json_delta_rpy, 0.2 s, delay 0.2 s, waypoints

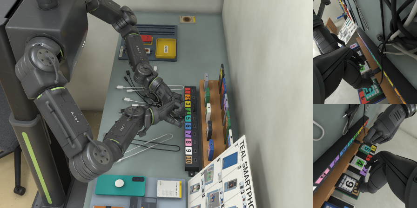R 508 -66 111, 95 -16 -26, 18 98 5, 14, tips 14 21 90, 14 58 91, 5 36 63, -9 33 55, -18 32 50. L 493 55 67, 93 11 -34, -11 99 1, 13, tips 14 -22 90, 14 -57 92, 5 -37 62, -8 -34 55, -18 -33 50. Base. Camera 492 -991 1109, -7 70 -71, 99 11 0

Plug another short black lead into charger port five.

{"right": {"position": {"x": -28.0, "y": 19.9, "z": 1.1}, "rotation": {"roll": 7.9, "pitch": 16.1, "yaw": -7.8}, "grip": 0.15, "thumb": {"thumb_x": 1.0, "thumb_y": 0.3, "thumb_z": 0.2}, "index": {"index_x": -0.4, "index_y": 0.3, "index_z": 0.0}, "middle": {"middle_x": 0.0, "middle_y": 1.0, "middle_z": 0.0}, "ring": {"ring_x": -0.1, "ring_y": 0.2, "ring_z": 1.3}, "little": {"little_x": 0.2, "little_y": 0.0, "little_z": 0.0}}, "left": {"position": {"x": -34.1, "y": 17.8, "z": 21.7}, "grip": 0.18, "thumb": {"thumb_x": -0.1, "thumb_y": 0.1, "thumb_z": 0.0}, "index": {"index_x": -0.7, "index_y": -0.5, "index_z": -0.1}, "middle": {"middle_x": 0.0, "middle_y": -0.1, "middle_z": 0.1}, "ring": {"ring_x": -0.1, "ring_y": 0.0, "ring_z": -0.1}, "little": {"little_x": 0.2, "little_y": 0.1, "little_z": 0.1}}, "base": {"forward": 0.2, "left": 0.5, "turn_left": 0.0}}
